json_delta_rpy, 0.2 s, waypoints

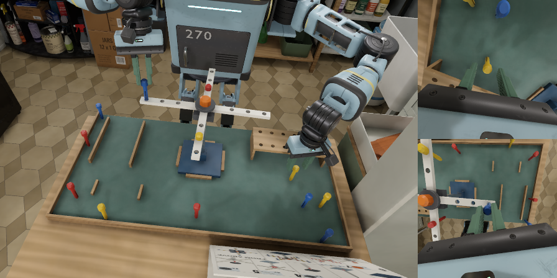R 463 -160 1161, 25 7 -96, 26 -97 0, 17. L 516 307 932, 0 -1 -100, 26 -97 1, 42. Base. Camera 1061 30 1630, -66 -1 -75, -8 99 7

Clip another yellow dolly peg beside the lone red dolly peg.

{"right": {"position": {"x": -0.1, "y": 0.0, "z": -28.0}, "rotation": {"roll": 0.0, "pitch": 0.1, "yaw": 0.0}, "grip": 0.08}, "left": {"position": {"x": 0.0, "y": -0.1, "z": -6.9}, "rotation": {"roll": 0.1, "pitch": -0.2, "yaw": -0.1}}, "base": {"forward": 0.0, "left": -0.1, "turn_left": 0.0}}
